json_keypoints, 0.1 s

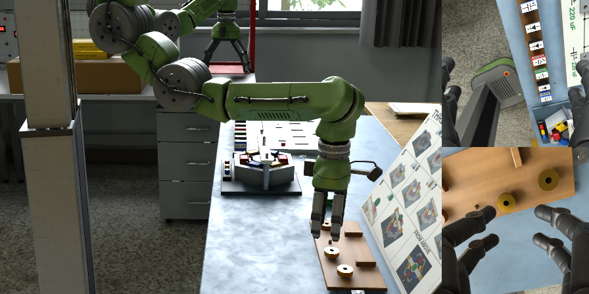R 437 -412 82, 0 1 -100, -46 -89 -1, 41, tips 18 -28 147, 18 29 147, -18 29 147, -18 -28 147. L 390 441 241, 0 0 -100, 88 -48 0, 126, tips 18 74 147, 18 -74 147, -18 -74 147, -18 74 147. Base. Camera 66 -1301 574, 16 93 -33, 98 -17 0
{"right": {"points": [436.6, -412.7, 202.4, 450.8, -385.1, 82.5, 422.6, -439.1, 82.2], "thumb": [18.5, -28.1, 147.0], "index": [18.4, 28.8, 147.1], "middle": [-18.4, 28.5, 146.8], "ring": [-18.4, -28.3, 146.9]}, "left": {"points": [390.1, 441.4, 361.4, 454.2, 406.5, 241.3, 325.9, 476.4, 241.4], "thumb": [18.4, 74.0, 146.6], "index": [18.4, -74.1, 146.5], "middle": [-18.4, -74.1, 146.5], "ring": [-18.4, 74.1, 146.5]}, "base": [0.0, 0.0, 0.000]}

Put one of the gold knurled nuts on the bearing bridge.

{"right": {"points": [431.2, -447.9, 194.6, 443.2, -419.8, 74.7, 420.7, -476.2, 74.5], "index": [18.4, 28.7, 147.1], "middle": [-18.4, 28.3, 146.9], "ring": [-18.4, -28.2, 147.0]}, "left": {"points": [390.2, 441.4, 361.3, 454.3, 406.5, 241.3, 326.0, 476.4, 241.4]}, "base": [0.0, -0.1, 0.000]}
